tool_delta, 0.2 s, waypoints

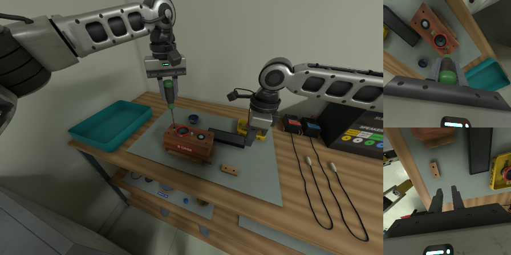R 189 302 298, 0 100 -1, 36 1 93, 22. L -73 197 398, 1 100 1, -98 1 -22, 29. Base. Head 0 40. Camera 1295, 0 64 77, 100 0 0

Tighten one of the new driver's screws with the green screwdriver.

R500500500 L500500493500500499471 B500500500
